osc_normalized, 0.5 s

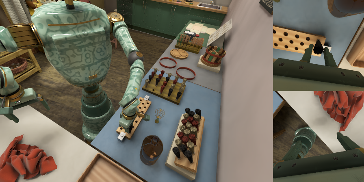R 313 -341 207, 1 0 -100, 0 -100 0, 110. L 565 25 94, 2 0 -100, 44 -90 1, 34. Base. Camera 827 -158 710, -54 44 -72, 57 82 6

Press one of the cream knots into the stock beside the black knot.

[0.000, 0.000, 0.000, 0.000, 0.000, 0.000, -1.00, -0.026, 0.027, 0.143, 0.000, 0.000, 0.000, 0.45, 0.000, 0.000, 0.000]
